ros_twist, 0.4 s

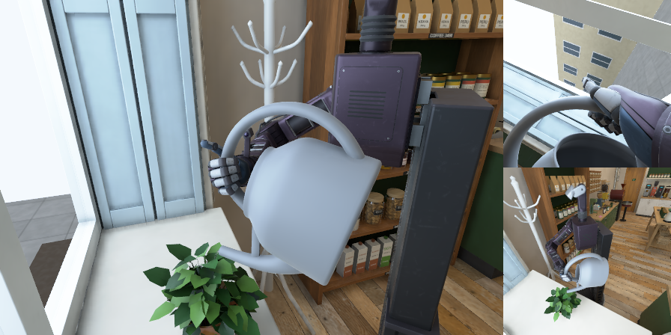R 200 318 486, -75 52 42, 58 82 1, 0, tips 55 80 67, 17 31 57, 5 33 54, -8 32 50, -18 32 50. Camera -22 705 657, 43 -82 -37, -89 -45 -2

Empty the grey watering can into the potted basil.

twist: {linear: {x: 0.094, y: 0.021, z: 0.006}, angular: {x: -0.15, y: 0.31, z: 0.00}}
gripper: {position: 0.000}
thumb: {thumb_x: 0.000, thumb_y: 0.000, thumb_z: 0.000}
index: {index_x: 0.000, index_y: 0.000, index_z: 0.000}
middle: {middle_x: 0.000, middle_y: 0.000, middle_z: 0.000}
ring: {ring_x: 0.000, ring_y: 0.000, ring_z: 0.000}
little: {little_x: 0.000, little_y: 0.000, little_z: 0.000}
